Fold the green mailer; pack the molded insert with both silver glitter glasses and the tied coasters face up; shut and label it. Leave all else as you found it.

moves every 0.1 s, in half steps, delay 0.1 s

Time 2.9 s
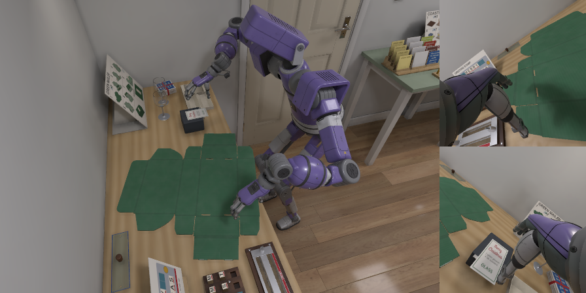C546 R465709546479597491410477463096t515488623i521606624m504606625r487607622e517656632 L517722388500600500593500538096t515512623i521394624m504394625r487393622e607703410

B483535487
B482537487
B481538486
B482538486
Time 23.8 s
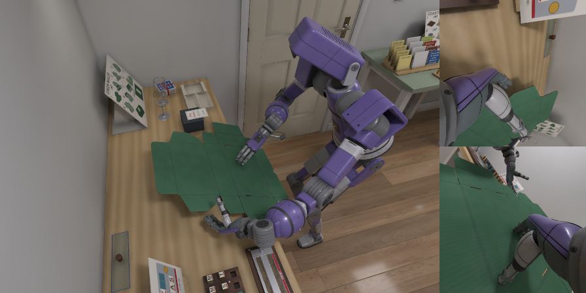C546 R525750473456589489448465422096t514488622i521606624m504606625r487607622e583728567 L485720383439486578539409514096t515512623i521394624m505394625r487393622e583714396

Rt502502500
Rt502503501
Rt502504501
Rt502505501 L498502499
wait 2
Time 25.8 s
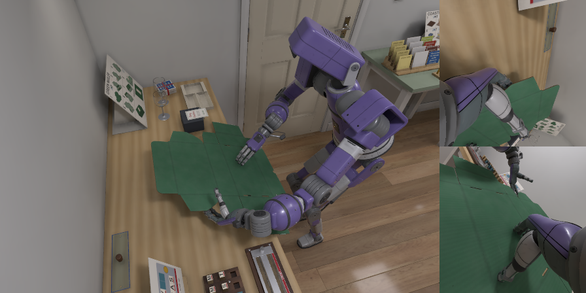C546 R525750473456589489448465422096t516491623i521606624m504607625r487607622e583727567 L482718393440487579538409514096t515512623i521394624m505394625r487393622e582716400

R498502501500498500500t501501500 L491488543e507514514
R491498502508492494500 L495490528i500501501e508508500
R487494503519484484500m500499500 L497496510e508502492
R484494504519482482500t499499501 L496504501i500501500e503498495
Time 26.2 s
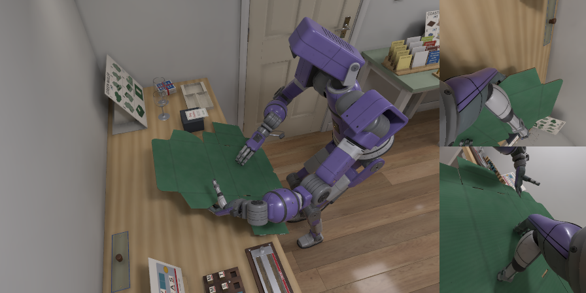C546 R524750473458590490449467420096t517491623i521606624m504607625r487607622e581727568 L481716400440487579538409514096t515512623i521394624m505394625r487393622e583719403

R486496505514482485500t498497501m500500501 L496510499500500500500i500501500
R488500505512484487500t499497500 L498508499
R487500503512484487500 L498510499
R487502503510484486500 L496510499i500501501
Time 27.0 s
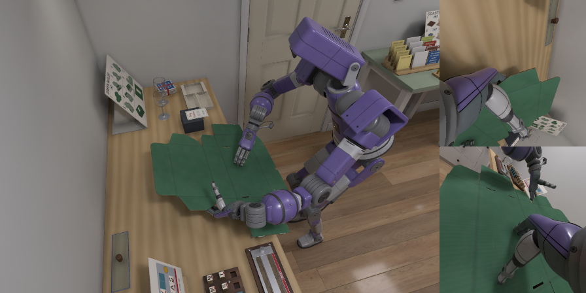C546 R520748474475597496468488406096t516488623i521606624m504604625r487607622e562716568 L480719400440486579538409514096t515512623i521395624m505394625r487393622e583718403

R485506502510482486500m500505500 L498508499i499504502
R485506502510482486500 L500508500i499507503
R485506500510482486500m500505500 L500508500499500502500i499508502
R485508500510482486500 L500506500i499505501
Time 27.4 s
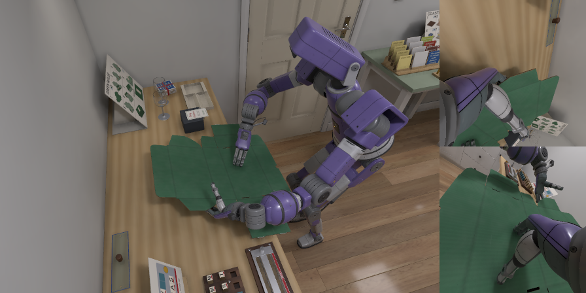C546 R518747475484599499479495402096t516488623i521606624m504605625r487607622e557712567 L479721400440486579538409513096t515512623i521397625m505394625r487393622e583718403

R485510500509482488500 L500506500498502499500i500502500
R485510500509480488500m499506500 L500506500498502499500i500503501
R488512499509480488500 L500504500i500504501
R484516500506476485500 L502506501499500502500i500505501
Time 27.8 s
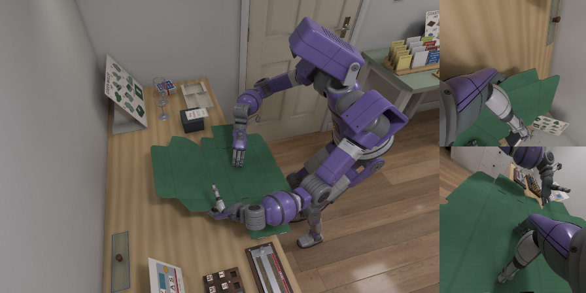C546 R515747475491600501493500400096t516488623i521606624m505605625r487607622e552709564 L480723400441487579539409514096t515512623i521399625m505394625r487393622e583718403

R482520499500472484500m499507500 L502506501499502502500
R484526500499474487500 L504500501499504504500i499506501
R490530497502482494500m499508500 L506490502497504505500i499507502
R496532499505490497500 L519474505493510511500i499508502
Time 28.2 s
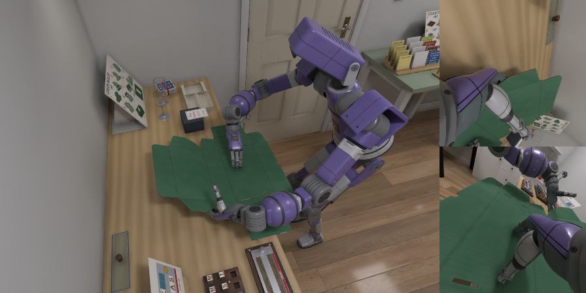C546 R512748475499600498511498401096t515488623i521606624m504605625r487607622e548708559 L480723400442486580541410514096t515512623i521399625m505394625r487393622e584719403

R500532500m499508500 L535458509490516516500i500508502
R502532501t497501500 L542456511487520519500i500506501
R502532501508500500500t496502500m499509499 L546462512484522521500i499506501
R504534501507500506500t495502500 L550466515484520521500i499504501
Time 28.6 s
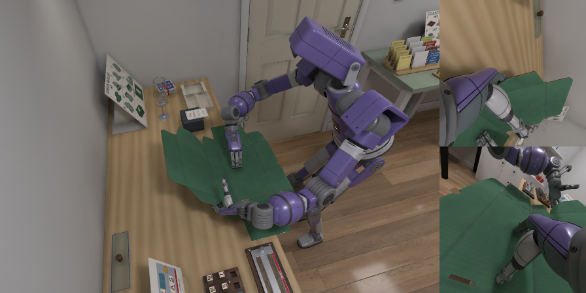C546 R511749474499600496515496401096t518486622i521606624m505605625r487607622e548708558 L489715402453487587553417516096t515512623i521402626m505394625r488393621e587721402

R505532503505500512500t494503501m498510500 L554470516484518521500
R507532504504498518500 L556474517484516521500
R507532506501498519500t494505501 L556478515484514521500
R505532505499498520500 L558486516484514521500i499502500r499503501
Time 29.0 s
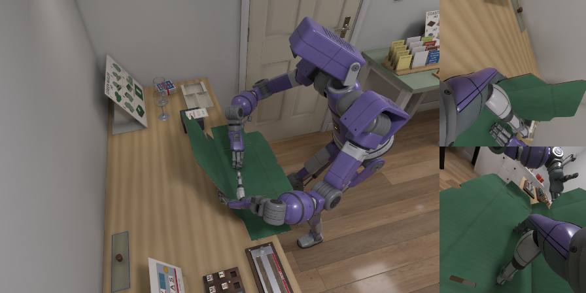C546 R512749474488599495515497401096t516485622i521606624m503609625r487607622e549709561 L501709406465492593568429519096t515512623i521404627m505394625r488391621e594725400

R503530505498500522500t495506501m500502500 L562490517484512521500i499501500
R502530507497500520500m501499500 L559496518484510521500r499504501
R500530506495498517500t497508502m501496500 L559502520485508519500i500496499
R498530506496498514500t498509502m501494500 L559510518485508519500i501491498r499505501
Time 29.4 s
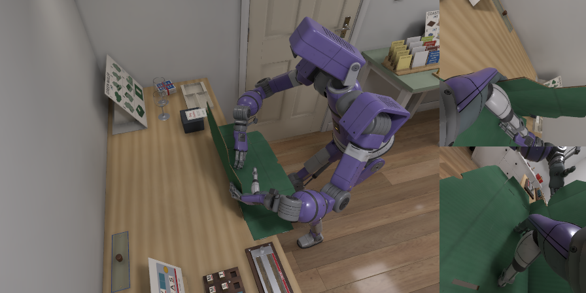C546 R513749474473596494515498401096t513485621i520607624m503613625r487607622e553710565 L515707409473499596579443522096t515512623i520405627m505394625r488391621e604730401

R497530505495498509500t499510503i501498501 L561516519485508519500i501490498
Rt500511503m500497500 L560520516485508519500r498504501
Rt501512503i502498501m500498500 L556522515483508518500
R495528505498496499500 L533516509489504511500r498503501
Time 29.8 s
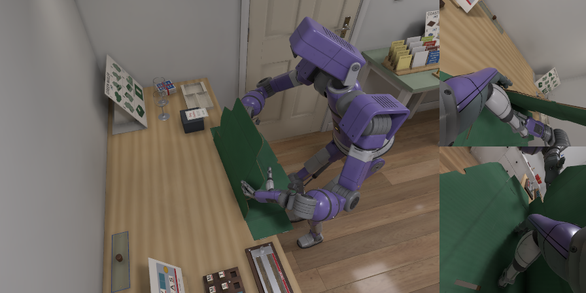C546 R513749474467594492515497401096t512485621i520607624m504607625r487607622e555711567 L529710413477507597588459524096t515512623i521396625m505394625r488393621e616734404

Rt502511503i503497501 L510508503
Rt502510503 Lr498503501
Rt503509502 L496504499501502498500
Rt503508502i503495502 Le495500505
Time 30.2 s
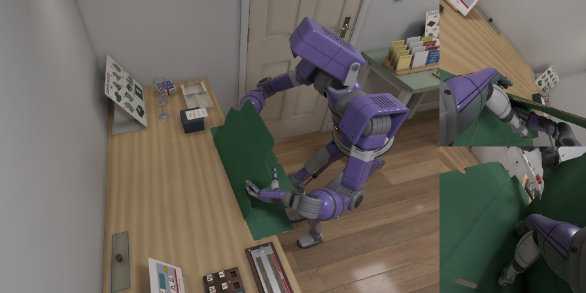C546 R513749474466594492515497401096t513485622i520608623m504606625r487607622e556710567 L532712414478510597590463524096t515512623i521396625m505394625r487394622e621736406

Lr499501501
Rt503507501i503494502
R495530503
Ri503493502
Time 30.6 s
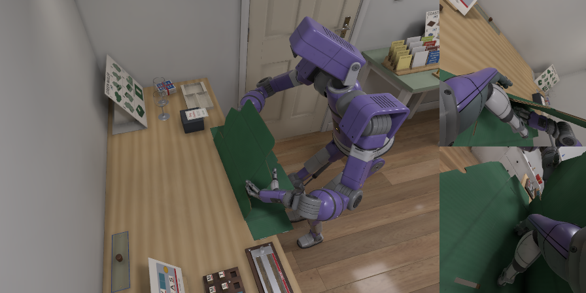C546 R513749474465594493515498401096t513485622i521608623m504606625r487607622e555710567 L532712414479510597590463524096t515512623i521396625m505394625r487394622e620736407

Rt503507502i503493503 Lr499500500
Ri503492503
Rt504507502i503491503
hold
R497530505
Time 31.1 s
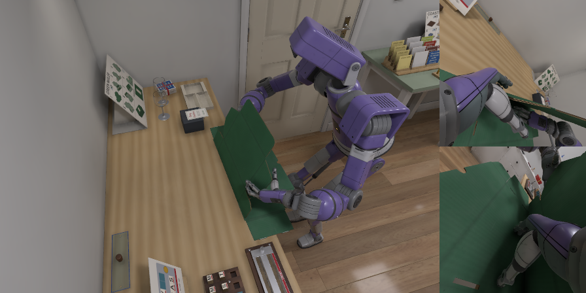C546 R513749474466594492516497401096t514484621i521607624m504606625r487607622e555710567 L532712414479510597590463524096t515512623i521396625m505394625r487394622e620736407

Lr499500500
Ri502491503 Lr499500499
hold
Ri502490503 Lr499500500
Rt504507502
Ri502489503 Lr499500500
Ri502489503
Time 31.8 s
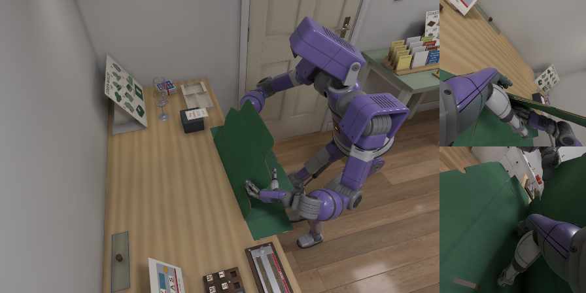C546 R513749474466594492516497401096t514484621i521607624m504606625r487607622e555710567 L532712414479510597590463524096t515512623i521396625m505394625r488393622e620736407

Rt505507502i502488503
Ri502487503
Ri502486504
Ri502484504
Rt505508502
Lr499501501
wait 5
Lr498501500
hold
hold
L477496494506496491500
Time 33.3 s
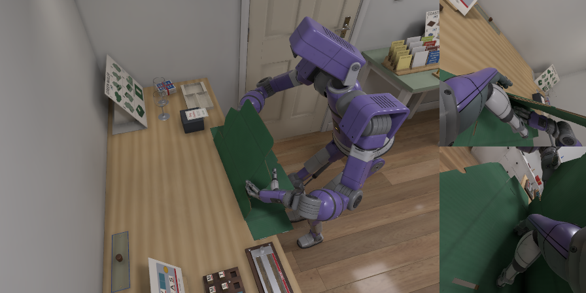C546 R513749474466594491516497401096t515484621i521606624m504606625r487607622e555710567 L532712414479510597590463524096t515512623i521396625m505394625r487393622e620736407

L446486484515492481500
L426484476521490475500
L420488474524488471500r500501500
R497530505502498492500i501485504 L418498472525486469500
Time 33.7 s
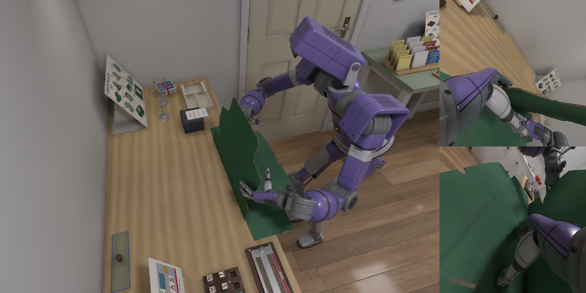C546 R513749474466594491516497401096t515484621i521606624m504606625r487607622e555710567 L523709411475504597584452523096t515512623i521396625m505394625r487393622e613733404

R495530503504496485500 L417508471524486471500
R495528503504496478500 L417516471522484473500r500500501
R493528502504498476500 L417522469522482471500
R493528502507498475500 L424528467522482473500
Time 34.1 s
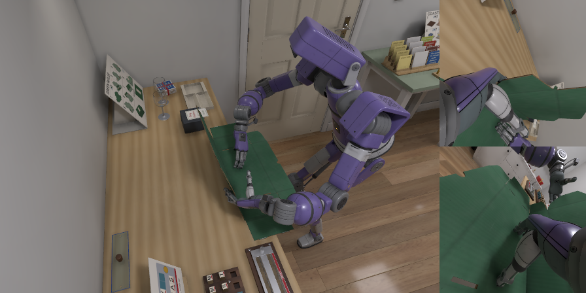C546 R513749474473596493517497402096t515484621i521606624m504606625r487607622e553709565 L506709405466493594570432520096t515512623i521396625m505394625r487394622e599727400

R493528502507498475500i502486503 L430534459522480473500r501500500
R495528503509500475500 L444538448519480474500r501500499
R495530503508500477500t501508502m500500501 L457542435517478476500
R497530503509500482500 L473538431509482482500
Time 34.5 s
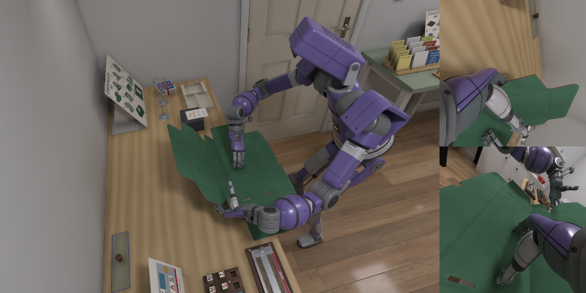C546 R512749474489599496518498402096t517485622i522604625m504606624r487607622e549708560 L492716397453486587553417516096t515512623i521396625m505394625r488394622e590721398

R499530502508500486500m500500502 L490534431500488484500
R501530502507500489500t499506501i499489502 L504524447489494487500
R501530502t498506501i499490502 L512518472478502490500
Rt497507501m499500502 L515514492470508490500
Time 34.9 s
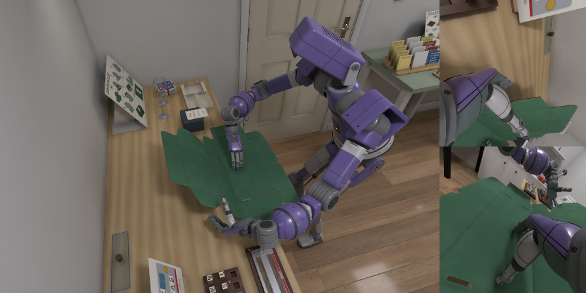C546 R511749474499600497518497402096t518486622i523599626m505606624r487607622e547708557 L489722383444491582542411519096t515512623i521396625m505394625r488393621e587715393

Ri498491502 L516512502468510489500
Rt497506501i498492502m499500502 L517510505465510491500
Rt496506501i498494501 L517512507463512490500
L517512507466512489500
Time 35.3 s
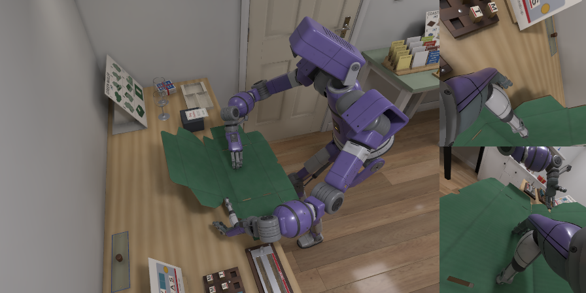C546 R512749474499600496518497402096t517487622i522597627m504606625r487607622e547708557 L493725383449515585538415537096t515512623i521396625m505394625r488393621e590714390

Rt496506501i499496501 L514510508466512489500
R501532502509500498500i499496501 L514510508465512491500
Rt495506501 L516512509465512491500
Ri499497500 L516512509466512489500
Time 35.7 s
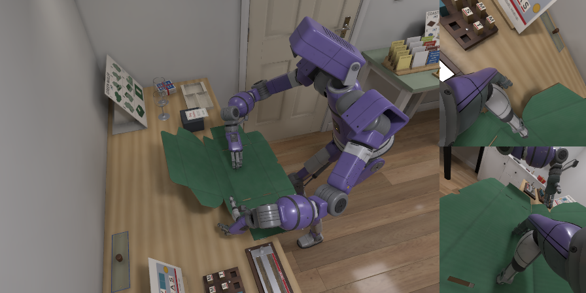C546 R512749474499600497517497402096t517487622i521597627m504606625r487607622e547708557 L497728385458540581536425555096t515512623i521396625m505394625r488393621e592714388

Ri499499500 L516512509466512489500
Rt495506501 L511510507475510493500
Ri499499500
Rt494505501i499500500
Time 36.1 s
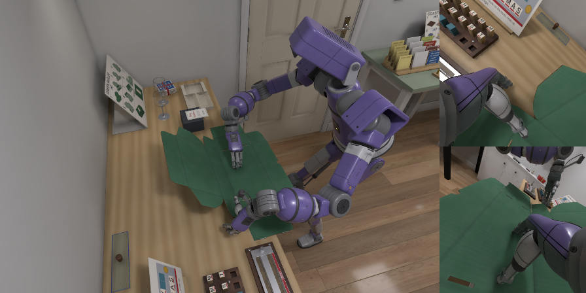C546 R512749474499600497517497402096t516487622i521597626m504607625r487607622e547708557 L502731386468561572536437569096t515512623i521396625m505394625r488393621e595714386

Rm500500502 L497502497
Rt494506500
hold
Ri500501500
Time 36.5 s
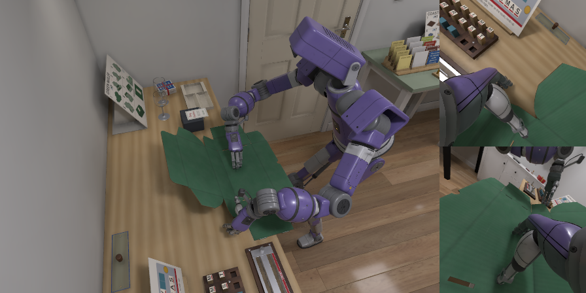C546 R512749474499600497517497402096t516487622i520598626m504607625r487607622e547708557 L502731386468561572536438569096t515512623i521396625m505394625r488393621e595714386

Rt494505501 L495504497
Ri500501500
Ri500502499 L494504498
Ri500503498
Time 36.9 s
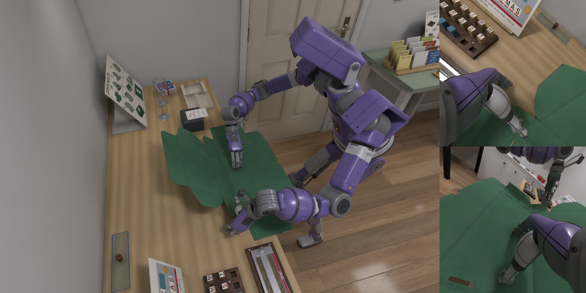C546 R512749474499600497517497402096t515488622i520598627m504607625r487607622e547708557 L502731386468561572536437569096t515512623i521396625m505394625r488393621e594714386

Ri500504498m500500501
Ri500506497
Ri500508497
Ri501509496 L500504500496500499500
Ri501510496 L505508503483504495500
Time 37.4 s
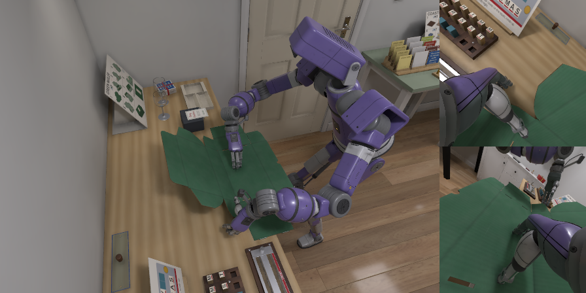C546 R512749474499600497517497401096t515488622i520599626m504607625r487607622e547708557 L501731386468561572536437569096t515512623i521396625m505394625r488393621e594714386

L512512507472510490500
Ri500504499m499499502 L513514512468512489500
L511516520469510492500
Ri500501500 L505524536477508494500
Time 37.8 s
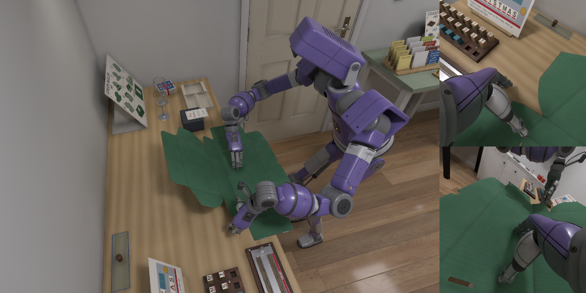C546 R512749474499600497517497401096t515488622i521605625m504607625r487607622e547708557 L504733387474572564537446576096t515512623i521396625m505394625r488393621e595714385

L501526552485504496500
L501518558493502496500
Rt495505501 L508506556
L523488546498502499500
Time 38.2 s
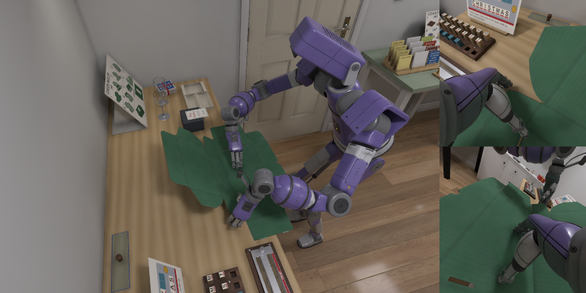C546 R512749474499600497517497401096t515488622i521605625m504607625r487607622e547708557 L506737397479582553539457582096t515512623i521396625m505394625r488393621e595716388

L537474533496506501500
Rt495505500 L545474526491512502500
L546480529487518503500
L543486534481524503500
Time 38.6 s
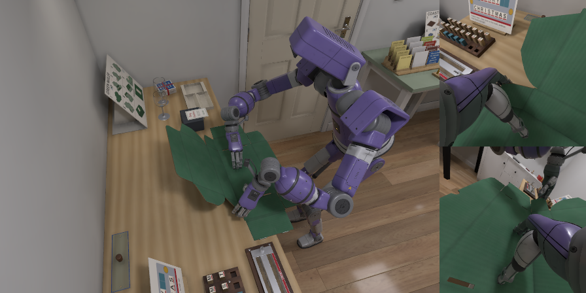C546 R512749474499600497517497401096t515488622i521605625m504606625r487607622e547708557 L513733404480584550542462582096t515512623i521393624m505394625r488393621e599718388

Rt493505501 L538490537477528502500
Rt494505501 L531496539476530504500
Rt495505501 L526500542476530504500
L518504542476528504500
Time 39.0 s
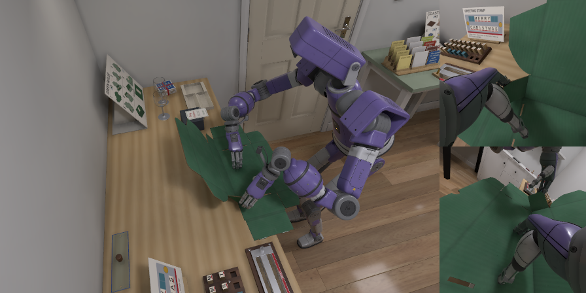C546 R512749474499600497517497401096t514488622i521605625m504606625r487607622e547708557 L522730411485591538559477578096t515512623i521395624m505394625r488393621e604718385

L511506544476528506500
Rt496505501 L501510544474528505500
L491514541476528506500
L484520537476528506500i501499500
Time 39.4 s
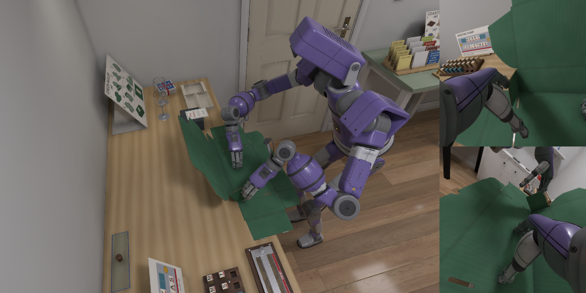C546 R512749474499600497517497401096t514488622i521605625m504606625r487607622e547708557 L526731420487596523574494567096t515512623i521395624m505394625r488393621e604719385

L481526534476528506500
Rm500500502 L476530527476528506500
L472536521476528506500
Rt497505501 L466542518476526504500
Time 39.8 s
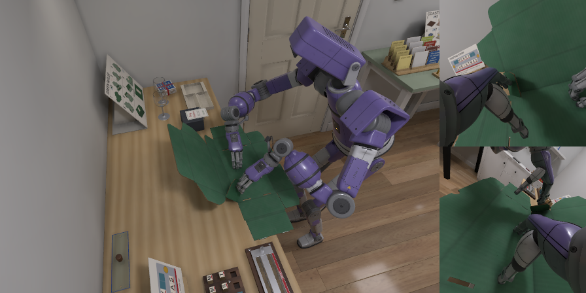C546 R512749474499600497517497401096t514488623i521605625m504606625r487607622e547708557 L522735427486599507586508551096t515512623i521394624m505394625r488393621e601719387

L467544514480522505500
Rm499500502 L478530506489512503500
R501532502 L492512500498504501500e497496495
Re497500495 L496502499
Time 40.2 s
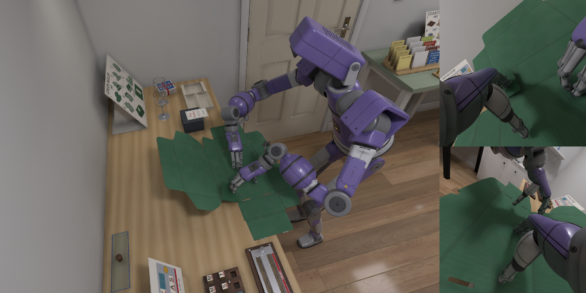C546 R512749474499600497517497401096t515488623i521605625m504606625r487607622e547708557 L517743429483598496592517536096t515512623i521394624m505394625r488393621e600719389

Rt497504500
hold
hold
Rt495505500m499500501 Le502508507
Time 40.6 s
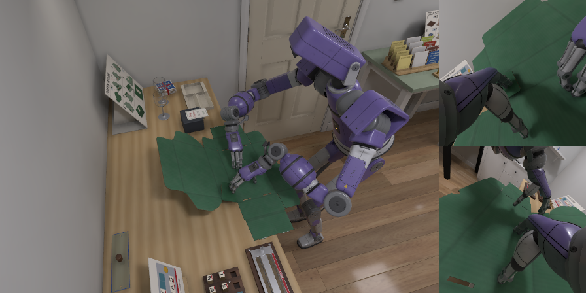C546 R512749474499600497517497402096t515488622i521605625m504606626r487607622e547707558 L517743430483598496592518535096t515512623i521394624m505394625r488393621e600719388

Rt497505501 Le512526524
L496502499e520542543
Le523546554
Le523546560
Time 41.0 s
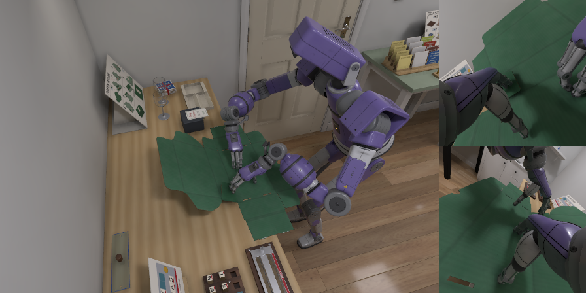C546 R512749474499600497517497402096t515488622i521605625m504607625r487607622e547707558 L517743429483598496592518535096t515512623i521394624m505394625r488393621e602723392

Le519540559
hold
hold
Li500501500
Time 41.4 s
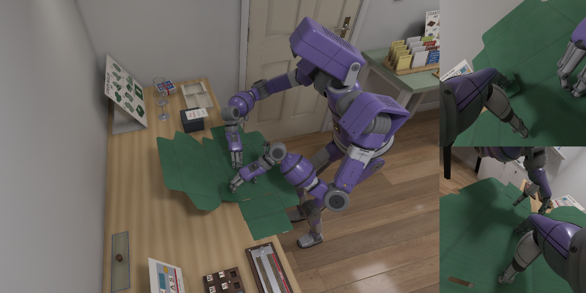C546 R512749474499600497517497402096t515488622i521605625m504607625r487607622e547707558 L516743429483598496592517535096t515512623i521394624m505394625r488393621e606731403

hold
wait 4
Li499500500
Li499501500
Rt498505501 Li499502500
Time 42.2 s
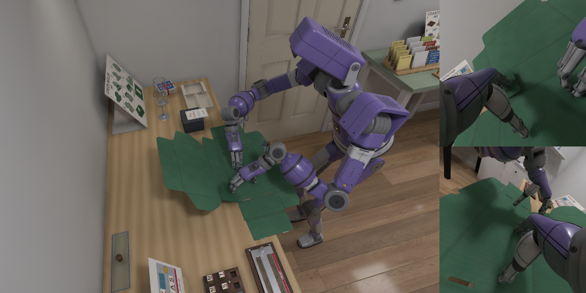C546 R512749474499600497517497402096t515488622i521605625m504607625r487607622e547707558 L516743429483598496592518535096t515512623i521395624m505394625r488393621e605731402

Rm498500502 Li500504501
Li500506502
Li500506502
Li500506502
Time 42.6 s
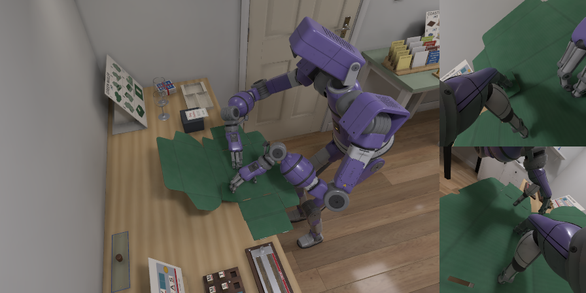C546 R512749474499600497517497402096t515488622i521605625m504606625r487607622e547707558 L516743429483598496592518535096t515512623i520400625m505394625r488393621e605731402

hold
L499500498
L511484490509490496500i501499499
L526466482520478493500i501498499
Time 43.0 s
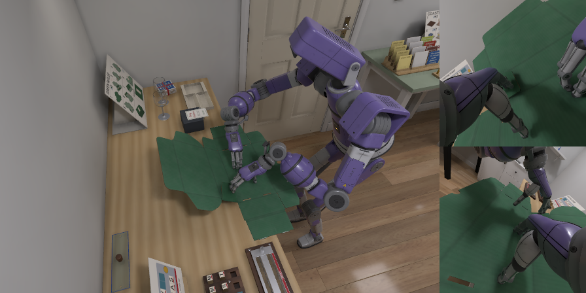C546 R512749474499600497517497402096t515488622i521605625m504607625r487607622e547707558 L517742429483598496592517536096t515512623i520404627m505394625r488393621e605731402

L528460479525472492500i501498500
L525466476525472492500i500497500
L520472470527472493500i500493498
L518480465527472493500i500493498
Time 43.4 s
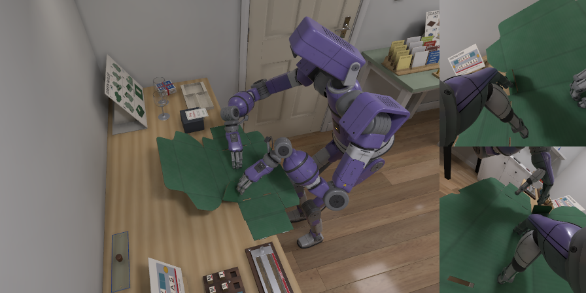C546 R512749474499600497517497402096t515488622i521605625m504607625r487607622e547707558 L523734425487598511583505555096t515512623i521401626m505394625r488393621e605731404

L514480456527472493500
L512480449525472492500
L510482449520480495500
L511486451516490496500t500498501i500502501m499503501r500503500
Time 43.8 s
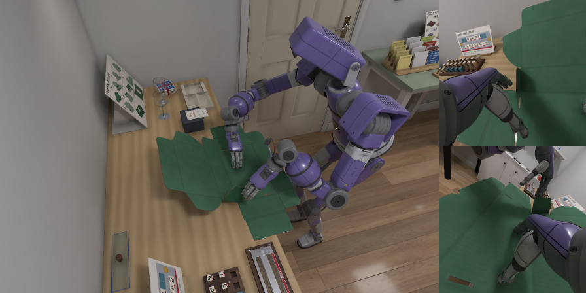C546 R512749474499600497518497402096t515488622i521605625m504606625r487607622e547707558 L526730418488596526572491569096t515512623i521394624m505394625r488393621e604732405

Rt499504501 L510494463508506500500t500493501i500507501m499509500r500508500
L508500479499520502500t500488501i500511501m500512500r500513500
L507504489495530505500t500486501i500513500m500511500r500513500
Rm499500501 L508506492493536504500i500511500m500512500r500513500
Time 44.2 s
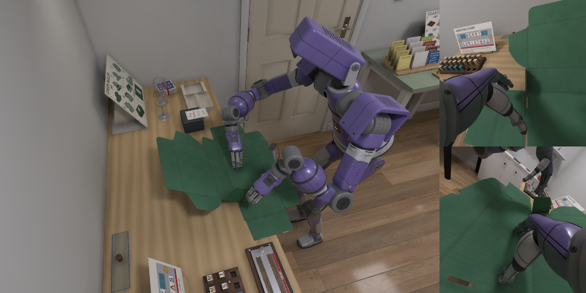C546 R512749474499600497518497402096t515488622i521605625m504606625r487607622e547707558 L529728411489594532575487564085t515504624i521404626m504404625r488404621e607731402

L508508494492538506500i500512500m500512500r500513500
L508508494492538506500t500497498i500512500m500512500r500512500
L510508494492536506500t500492499i500512500m500512500r500512500
L510508494492536506500t500489500i500510500m500511500r500505500
